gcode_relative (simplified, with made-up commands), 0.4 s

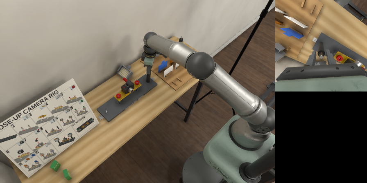R 645 71 126, 0 0 -100, -58 82 0, 34. Base. Camera 85 679 1060, 42 -39 -82, -67 -74 1

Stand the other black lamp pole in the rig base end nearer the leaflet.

G91 G1 X3.3 Y-19.9 Z78.9 A0.3 B0.2 C5.3 S34.3
